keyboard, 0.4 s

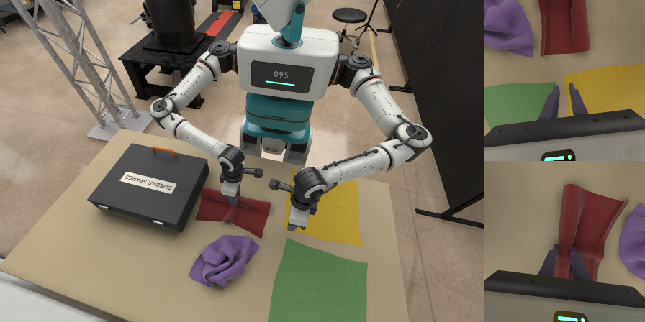R -41 764 401, 0 100 1, -27 1 -96, 30. L 155 710 278, 0 100 0, 27 0 96, 25. Base. Camera 780, -2 79 61, 100 2 0

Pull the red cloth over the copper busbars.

R> d1 r20 w2 x8
